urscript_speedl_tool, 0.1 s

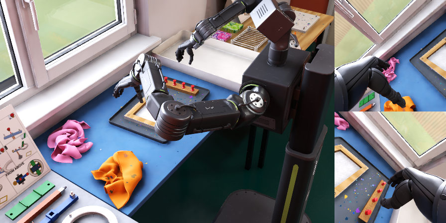R 66 999 1686, 0 100 0, -86 0 51, 41, tips 13 13 104, 18 66 106, 3 67 105, -10 66 102, -23 69 92. L -155 937 1319, 0 100 0, 86 0 -50, 81, tips 13 10 103, 18 -89 104, 3 -90 105, -11 -90 102, -24 -88 86. Base. Camera 1193, -1 61 79, 100 1 0

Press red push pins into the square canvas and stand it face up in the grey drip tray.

speedl(in_tool([-0.065, -0.062, 0.182, 0.00, 0.00, 0.00]), a=5) # right
rq_move(158) # right
set_thumb([-0.010, -0.116, 0.027]) # right
set_index([0.000, 0.067, 0.010]) # right
set_middle([0.000, 0.032, 0.010]) # right
set_ring([0.000, 0.000, 0.000]) # right
set_little([0.002, 0.034, 0.000]) # right
speedl(in_tool([0.000, 0.000, 0.000, 0.00, 0.00, 0.00]), a=5) # left
rq_move(0) # left
set_thumb([0.000, 0.000, 0.000]) # left
set_index([0.000, 0.000, 0.000]) # left
set_middle([0.000, 0.000, 0.000]) # left
set_ring([0.000, 0.000, 0.000]) # left
set_little([0.000, 0.000, 0.000]) # left
set_base([0.000, 0.000, 0.00])
